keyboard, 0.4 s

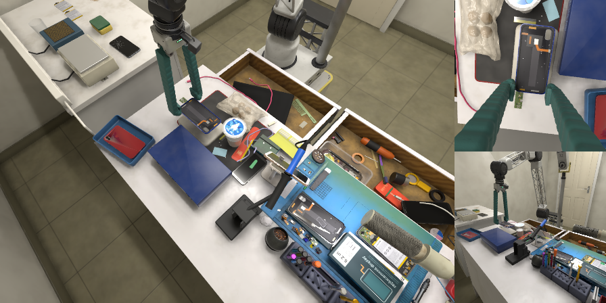R -175 630 515, -10 99 10, -71 0 -70, 71. Camera 728, -4 90 44, 100 4 0

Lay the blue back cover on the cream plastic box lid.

> f9 x9
